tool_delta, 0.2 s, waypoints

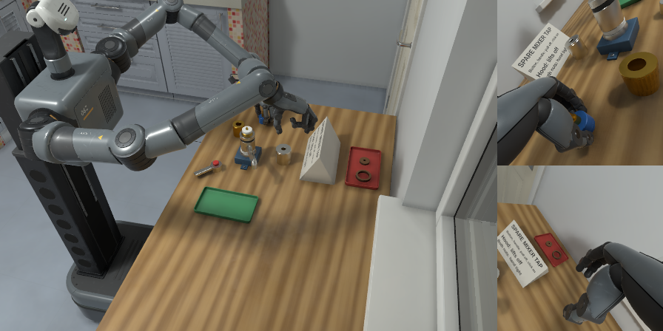R 96 785 957, 2 100 -3, 99 -1 12, 60, tips 17 8 123, 27 85 124, 6 85 125, -13 40 67. L 17 1056 1355, 0 100 -1, -57 1 82, 30, tips 17 -21 124, 25 -67 125, 6 -67 125, -13 -41 67. Base. Camera 1077, -3 70 72, 100 4 0

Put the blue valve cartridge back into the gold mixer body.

R500500500500500500499t500500500i500500500m500500500r500500500 L500500498500500500485t500493499i500504499m500502499r500500500 B500500500
